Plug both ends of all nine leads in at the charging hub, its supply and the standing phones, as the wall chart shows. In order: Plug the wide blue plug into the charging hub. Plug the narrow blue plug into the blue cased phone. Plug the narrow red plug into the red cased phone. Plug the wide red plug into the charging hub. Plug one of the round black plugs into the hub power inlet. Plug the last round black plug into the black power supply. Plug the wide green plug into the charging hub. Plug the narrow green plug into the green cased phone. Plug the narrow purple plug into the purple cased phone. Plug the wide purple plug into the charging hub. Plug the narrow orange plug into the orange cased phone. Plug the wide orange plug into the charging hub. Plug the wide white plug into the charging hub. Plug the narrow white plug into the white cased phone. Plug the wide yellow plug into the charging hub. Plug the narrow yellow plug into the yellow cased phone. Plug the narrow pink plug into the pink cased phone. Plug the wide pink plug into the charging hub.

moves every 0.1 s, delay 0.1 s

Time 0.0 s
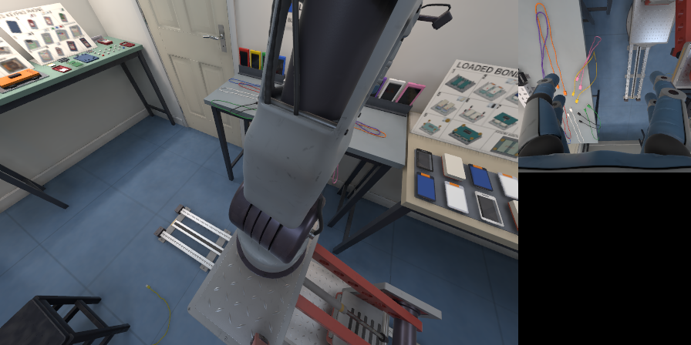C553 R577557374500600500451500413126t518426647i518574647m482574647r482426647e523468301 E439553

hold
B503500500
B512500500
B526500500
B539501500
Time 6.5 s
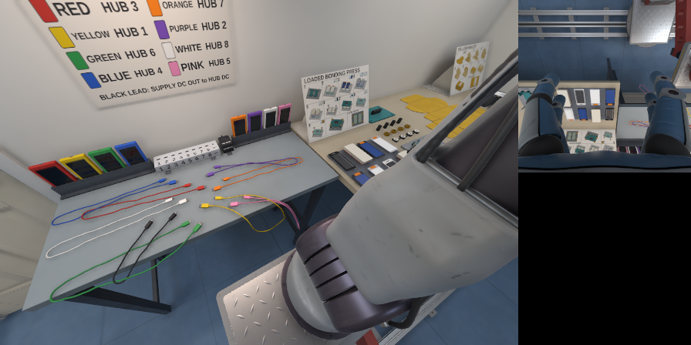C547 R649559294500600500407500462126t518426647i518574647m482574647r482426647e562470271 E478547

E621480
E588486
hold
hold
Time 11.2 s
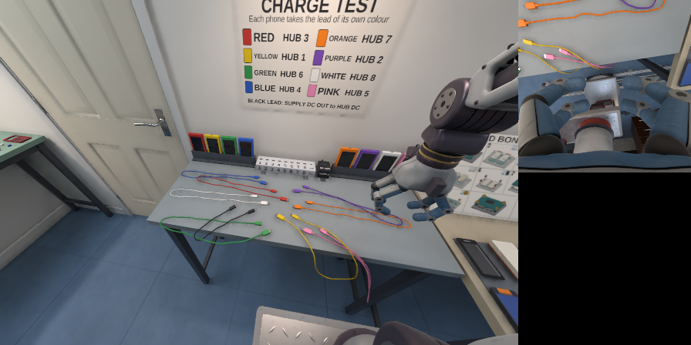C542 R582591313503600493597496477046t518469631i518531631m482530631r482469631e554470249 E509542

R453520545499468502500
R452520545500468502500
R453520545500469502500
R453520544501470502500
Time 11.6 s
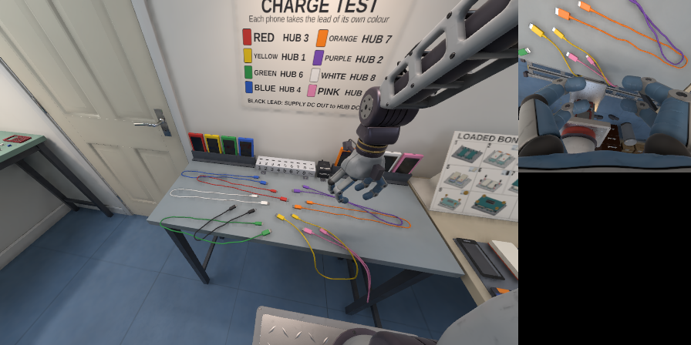C542 R564599331504600492597498523046t518469631i518531631m482531631r482469631e553473267 E509542

R452521544502470502500
R452521543502470502500
R452522543502471502500
R452522543503471501500
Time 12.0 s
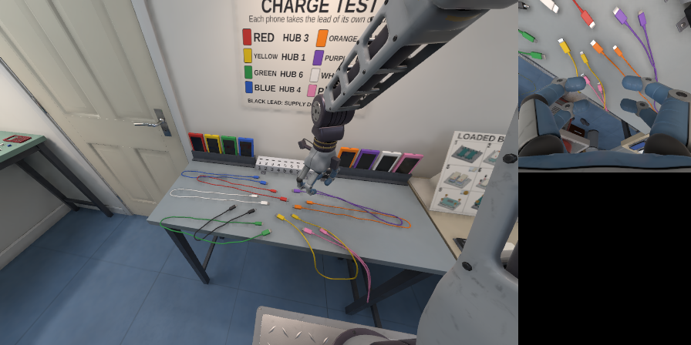C542 R542608350506600495575499566046t518469631i518531631m482531631r482469631e544481288 E509542

R451522542504471501500
R451523541505470501500
R452523541505470502500
R452524541505475502500
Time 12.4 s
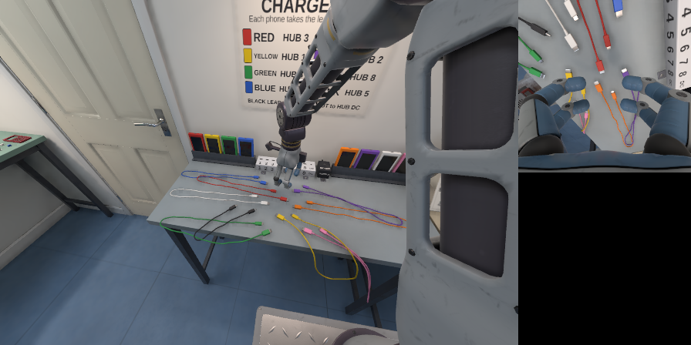C542 R525615365505600501547496588046t518469631i518531631m482531631r482469631e536488298 E509542

R454525540505482501500
R458525536504488501500
R464523531503493501500
R474520523502497501500
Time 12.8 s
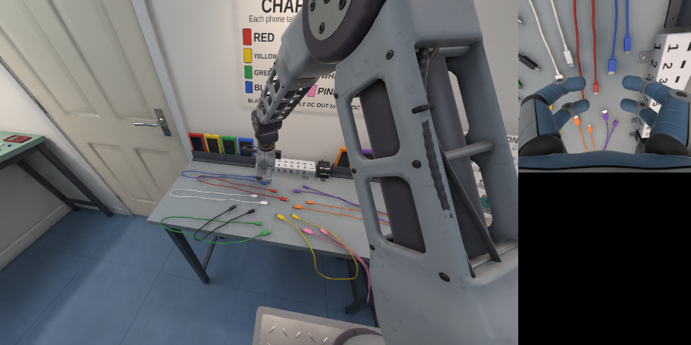C542 R505626382503600508519491598046t518469631i518531631m482531631r482469631e524502312 E509542

R483517515501499501500
R492512507501499501500
R497507503
hold
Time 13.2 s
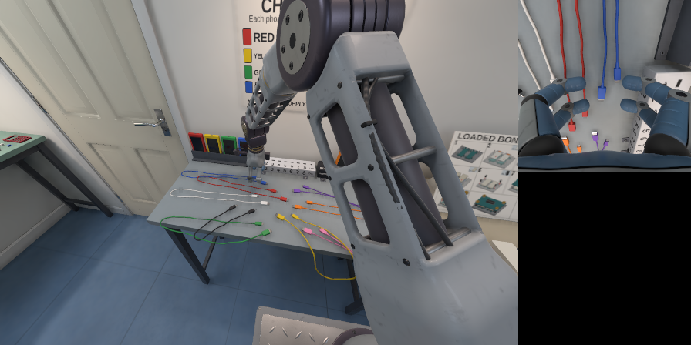C542 R498632387502600509517490598046t518469631i518531631m482531631r482469631e521507315 E509542

R501502500
hold
hold
hold
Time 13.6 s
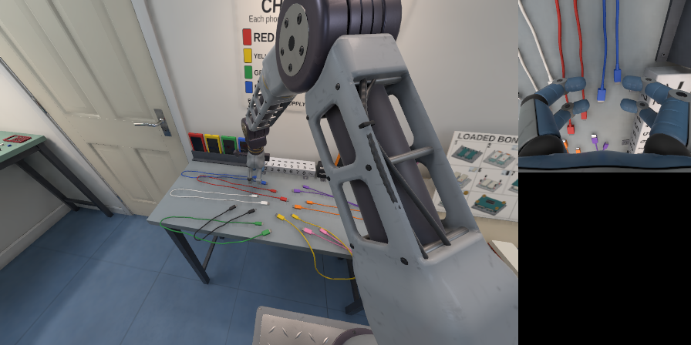C542 R498633388502599510517490598046t518469631i518531631m482531631r482469631e521507316 E509542

hold
hold
hold
R501500501
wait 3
R500507499500501500500i500498500m500498500r500502500
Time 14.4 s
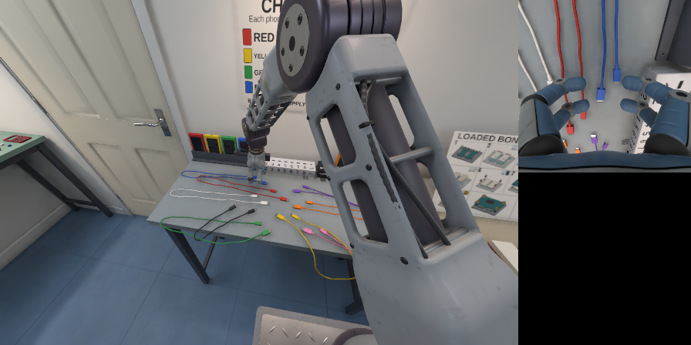C542 R499633388502599510517490598046t518469631i518531631m482531631r482469631e521507316 E509542

R501513499t500504500i500495500m500495500r500505500
R502517499500501500500
R502515499500501500500i500495500m500495500r500505500
R501515499t500505500i500495500m500495500r500505500
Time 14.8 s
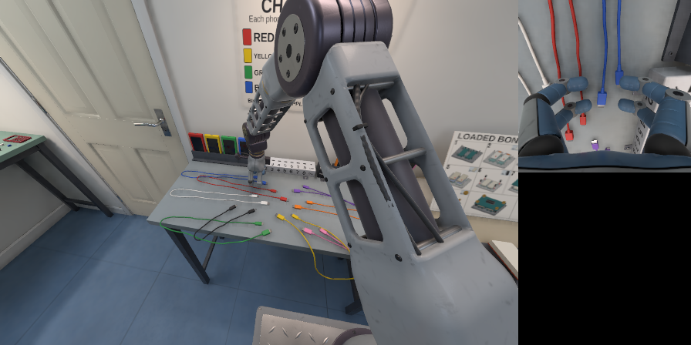C542 R499638387502599510518490598038t518472631i518526631m482526631r482473631e521509317 E509542

R501513499i500495500m500495500r500505500
R501511500i500495500m500495500r500505500
R501509500t500503500i500495500m500495500r500505500
R500507500t500503500i500496501m500495500r500505500
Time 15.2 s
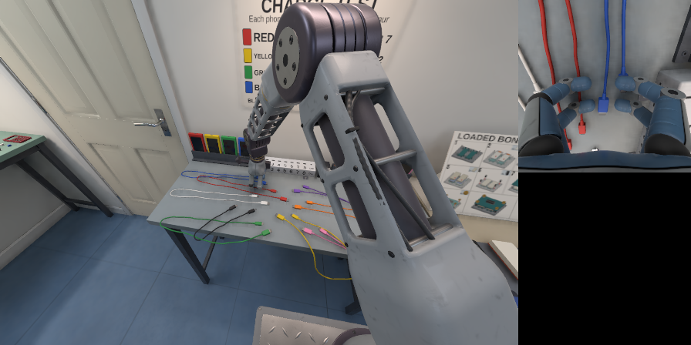C542 R500642388502599510519490598028t518476631i518521629m482521631r482479631e520512319 E509542

R500507499t500504500i500497502m500495500r500505500
R500507499t500504500i500497502m500495500r500505500
Rt500505500i500498503m500495500r500505500
Rt500505500i500498503m500495500r500505500
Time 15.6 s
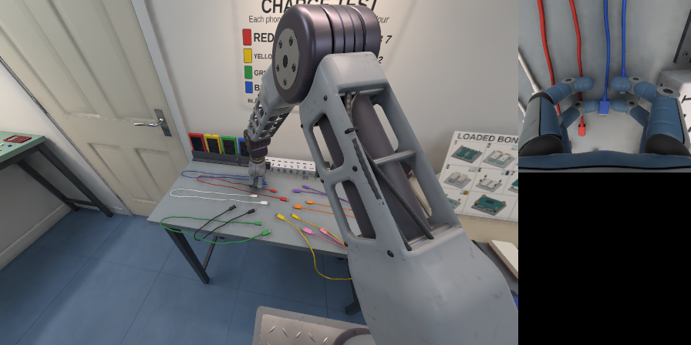C542 R499643387501599510519490598019t518480631i518515628m482515631r482484631e520512320 E509542

Rt500505500i500498502m500499500r500501500
Rt500505500i500497502
Rt500505500i500497502m500501499
Rt500505500
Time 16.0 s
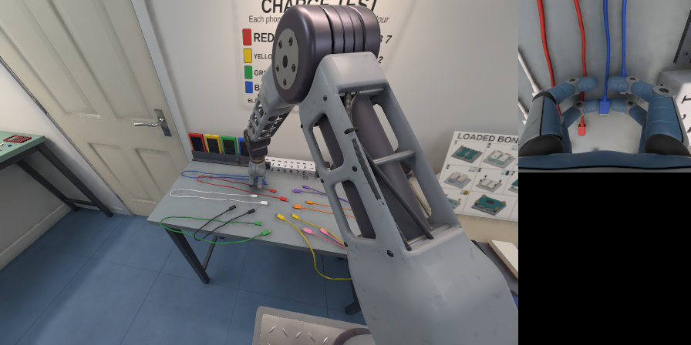C542 R499643387501599510519490598010t518485631i518511629m482515631r482485631e520512320 E509542

Rt500505500i500497502
Rt500505500i500497502
Ri500497502
Rt500504500i500497502
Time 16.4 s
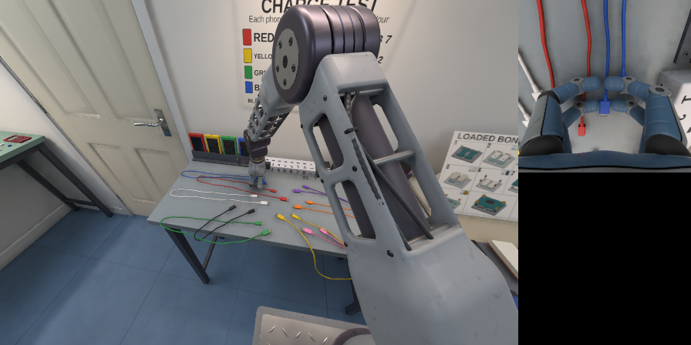C542 R499643388501599510519490598002t518489631i518507629m482516631r482485631e520512320 E509542

Rt500504499i500497501
Rt500504499i500497501
Rt500504499i500496501
Rt500504500
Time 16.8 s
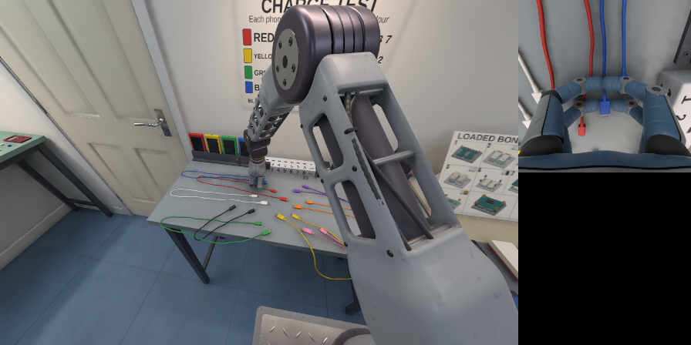C542 R499643388501599510519490598000t518493631i518504630m482516631r482485631e520512320 E509542

Rt500500499i500500501m500499499r500501499
Rt500506496i500491495m500490495r500510495
Rt500511491i500484488m500482489r500518489
Rt500515489i500480485m500478486r500522486
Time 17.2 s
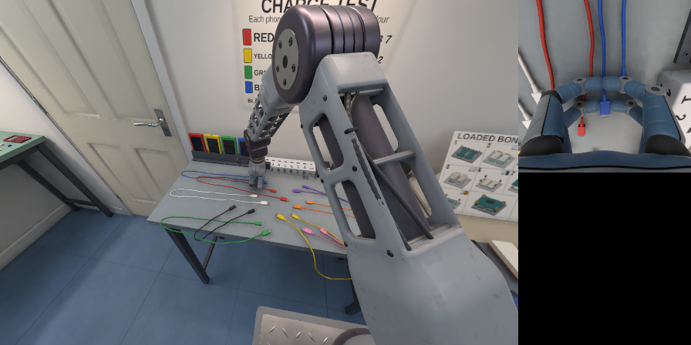C542 R499643388501599510519490598000t518493631i518503629m482514629r482486630e520512320 E509542

Rm500480488
Rt500514490
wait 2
R501494499502502501500
R502483498504504503500
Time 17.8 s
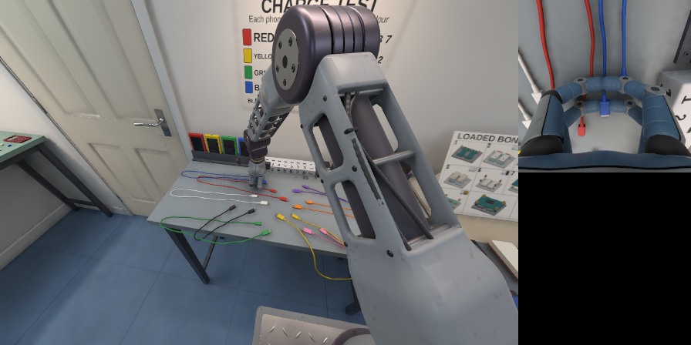C542 R499643388501599510519490598000t518493630i518504629m482513629r482486630e520512320 E509542

R504473498510511508500
R506470499515517513500
R509470499518521515500
R511472501518521515500
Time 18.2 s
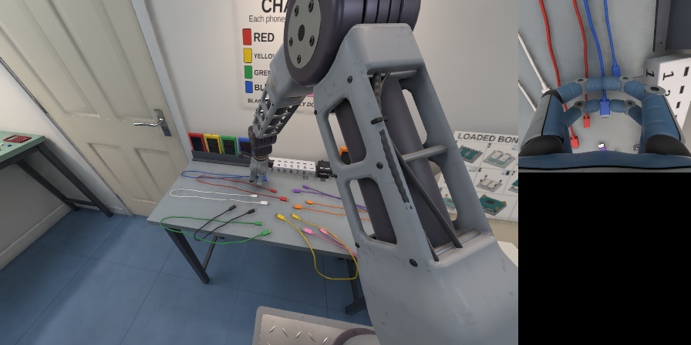C542 R501634387494597523533480592000t518494630i518504629m482513629r482486630e524503313 E509542

R507482501512513510500
R503493500505505504500
hold
Rt500512491i500481486r500521487
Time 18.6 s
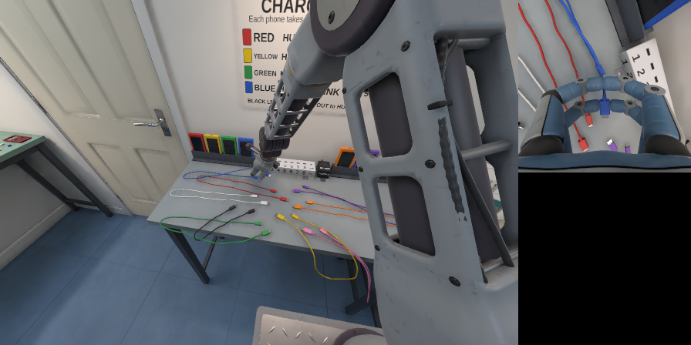C542 R503626388487590541554472579000t518494630i518504629m482513629r482486630e529496306 E509542

Rt500508494i500487491m500486493r500516492
R500500500501501501500t500503496i500493495m500492496r500510495
R501499501504505503500t500499499i500500499m500498499r500503498
R503498502507510507500t500499499m500498499r500503498
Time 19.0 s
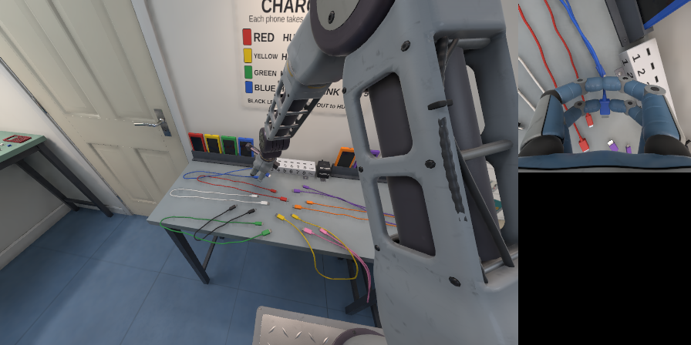C542 R503626388486590542555471579000t518492630i518503629m482513630r482486630e529496306 E509542

R506496505512515510500i500501500
R510494508515519512500r500503499
R513492512517520513500
R515491515518520513500i500498499m500496499r500504498
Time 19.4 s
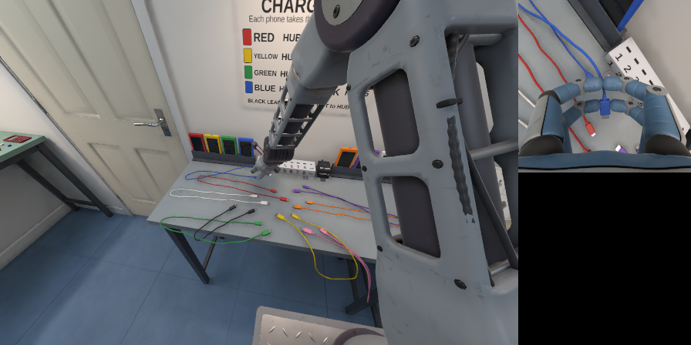C542 R506624391486579560574469559000t518491630i518505629m482514630r482486630e529495305 E509542

R517490518520520513500t500507496i500490494m500488494r500512493
R519489520520519513500t500512492i500483488m500481489r500520488
R520489521521518512500t500510493i500485489m500482489r500519489
R520490522522518511500t500505496i500492494m500488494r500513493
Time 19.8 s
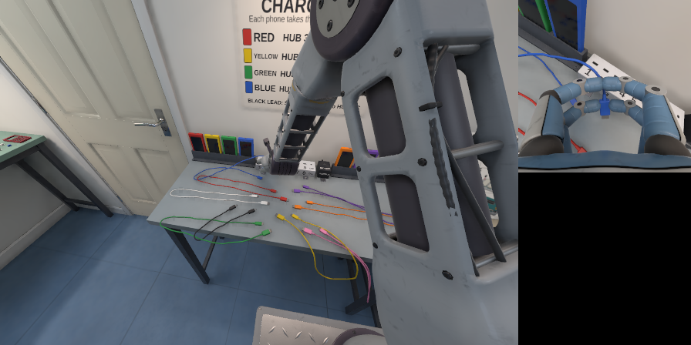C542 R513619399492558581592473528000t518493629i518504628m482513630r482486630e529497308 E509542

R519491522523517511500t501500500i500498499m500495498r500507497
R518493521524516511500t501498501i500502501m500498500r500503499
R516496520525515510500t500498501
R513500519525514509500t500499500
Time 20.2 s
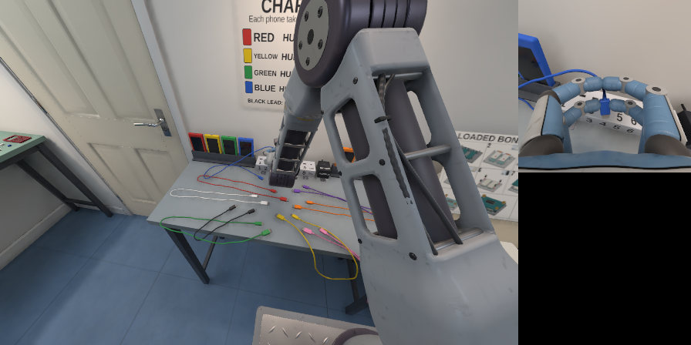C542 R523614409508525596599485496000t519491630i518505629m482514631r482486631e526509319 E509542

R510504516523511508500t500500499i500499499m500496498r500504498
R507507512520509506500t500507496i500490494m500488493r500512493
R504508508516506504500t500513492i500483488m500480487r500520487
R501507505512504502500t500513492i500483487m500479486r500521486
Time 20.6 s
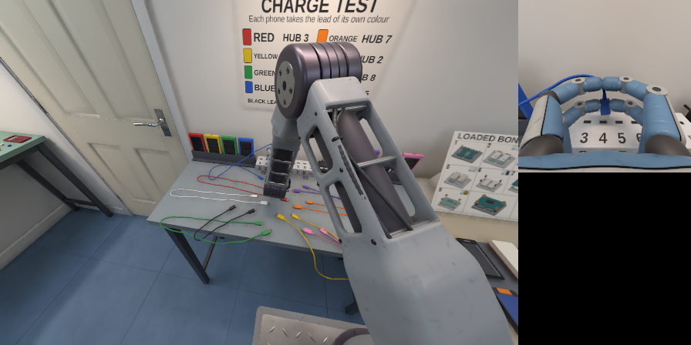C542 R526615414519501598598497481000t518492629i518504628m482513630r482486631e522522327 E509542

R500505503t500507496i500489493m500485492r500516491
R499504502t500502499i500495497m500491496r500510495
R500504500t500498501i500501501m500498499r500503498
Rt500497501i500502501
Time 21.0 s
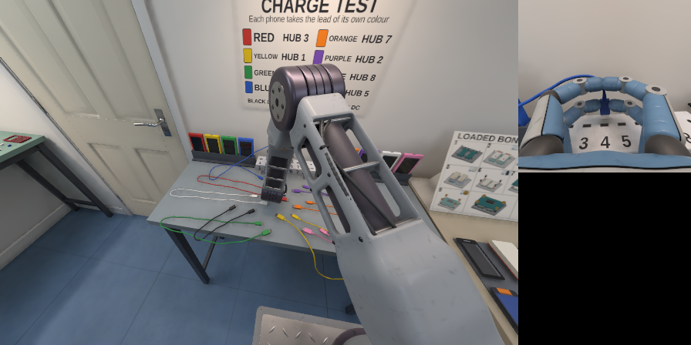C542 R526617415521494598598499479000t518493629i518504628m482513630r482486631e520530330 E509542

R500502500m500498499r500503498
Rt500500499i500500499m500497498r500504498
Rt500507496i500491494m500488494r500512494
R500500500t500512492i500483488m500481488r500520488
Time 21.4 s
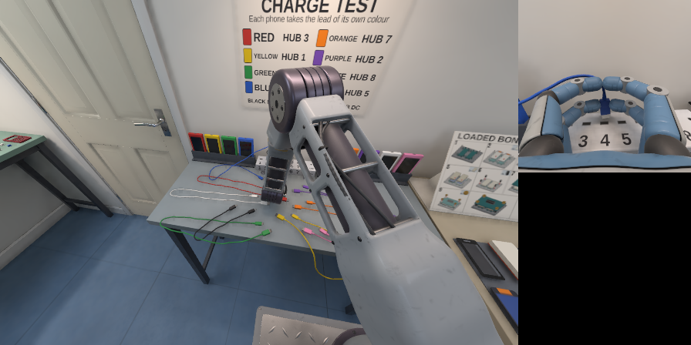C542 R526618415521494598598499479000t518490629i518505629m482514630r482486630e520530331 E509542

Rt500512492i500483488m500479487r500521486
Rt500507496i500489493m500485492r500516491
Rt500502499i500495497m500491496r500510494
Rt500498501i500501501m500498499r500504498
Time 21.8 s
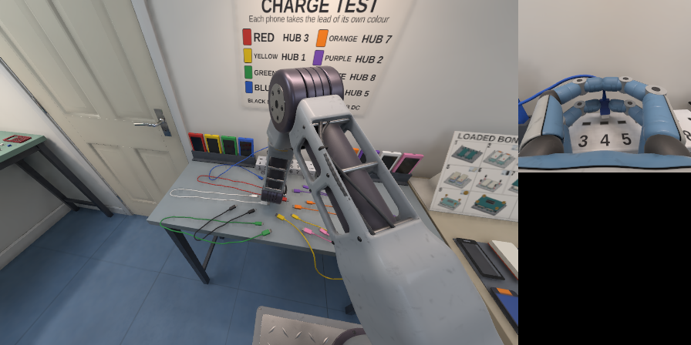C542 R526618415521494598598499479000t518493628i518504628m482513630r482486631e520531331 E509542

Rt500497501i500502501r500503498
Ri500502501m500498499
Rt501500500i500501500m500497499r500504498
Rt500507496i500491494m500488493r500512493
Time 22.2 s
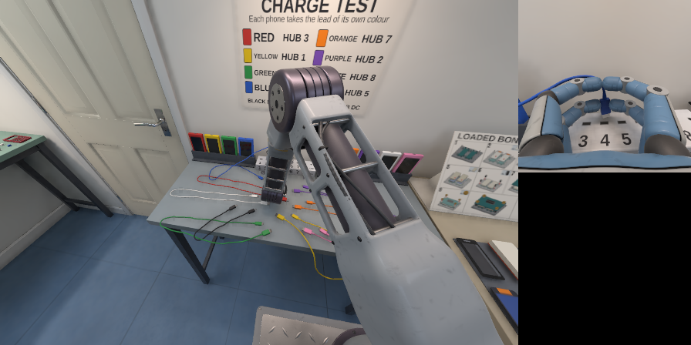C542 R526618415521494598598499479000t518490629i518505629m482514630r482486630e520531331 E509542

Rt500513493i500483488m500481488r500519488
R499500500t500513492i500482487m500479486r500521486
Rt500507496i500489493m500485491r500516491
Rt500502499i500495497m500491495r500510495
